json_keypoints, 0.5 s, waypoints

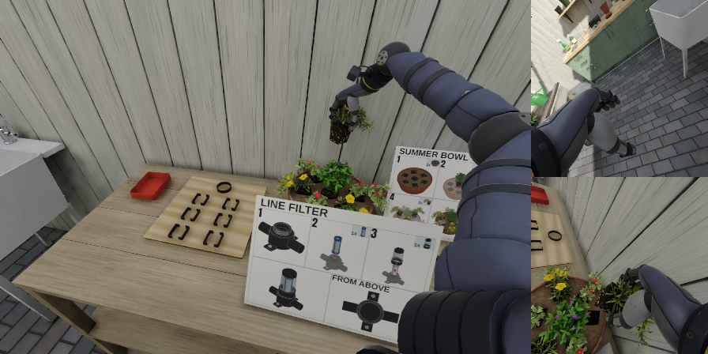R 567 -620 343, -4 2 -100, 99 -9 -4, 58, tips 15 10 125, 22 86 125, 4 81 125, -12 81 122, -27 84 109. L 370 640 355, 2 -2 -100, -63 -78 1, 85, tips 15 3 124, 21 -97 125, 4 -97 125, -13 -97 122, -28 -97 106. Base. Head -32 37. Camera 123 -47 646, 67 -42 -61, -53 -85 0
{"right": {"points": [571.9, -622.6, 463.2, 527.9, -616.8, 345.0, 605.7, -624.1, 341.6], "thumb": [15.0, 10.1, 124.9], "index": [21.6, 85.6, 125.2], "middle": [3.9, 81.2, 124.9], "ring": [-12.5, 81.1, 122.0], "little": [-27.4, 83.7, 109.0]}, "left": {"points": [367.6, 643.2, 475.2, 336.9, 599.4, 355.5, 403.2, 681.2, 354.9], "thumb": [14.7, 3.4, 124.0], "index": [20.7, -96.7, 125.2], "middle": [3.9, -97.2, 125.1], "ring": [-12.9, -97.5, 121.9], "little": [-27.6, -96.8, 106.2]}, "base": [0.0, 0.0, 0.000], "head": [-0.564, 0.652]}

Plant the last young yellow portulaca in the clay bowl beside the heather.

{"right": {"points": [553.7, -660.8, 360.5, 515.5, -665.5, 242.4, 578.5, -655.7, 238.9], "thumb": [17.0, 25.1, 122.9], "index": [19.6, 76.6, 125.2], "middle": [4.9, 80.2, 123.9], "ring": [-12.5, 80.8, 122.0], "little": [-27.5, 83.3, 109.2]}, "left": {"points": [367.4, 643.4, 474.7, 337.8, 599.6, 354.9, 403.8, 681.1, 354.7], "thumb": [14.8, 3.3, 124.0], "index": [20.6, -96.8, 125.1], "middle": [4.0, -97.3, 125.1], "ring": [-13.0, -97.7, 121.8], "little": [-28.2, -98.3, 106.1]}, "base": [0.0, 0.0, 0.001], "head": [-0.560, 0.652]}
